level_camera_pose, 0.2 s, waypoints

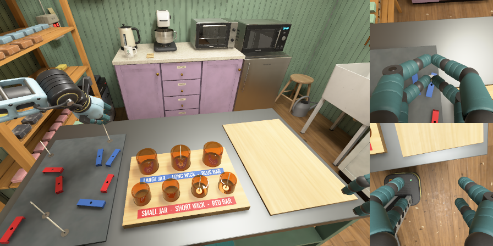R 371 313 160, 0 98 20, 100 0 0, 76, tips 19 -46 131, 19 46 131, -19 46 131, -19 -47 131. L -290 353 479, -4 80 60, 100 0 6, 0, tips 19 6 130, 19 -7 130, -19 -8 131, -19 8 131. Base. Camera 546, 0 62 78, 100 0 0
R593578290500598520600500500076t500500500i500500500m500500500r500500500 L427588370496580560600500506000t500500500i500500500m500500500r500500500 B500500500

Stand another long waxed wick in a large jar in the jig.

R593578290500598521600500500076i500502500m500502500 L453579358497580560600500505000t500498499i500503499m500505498r500496498 B501500500
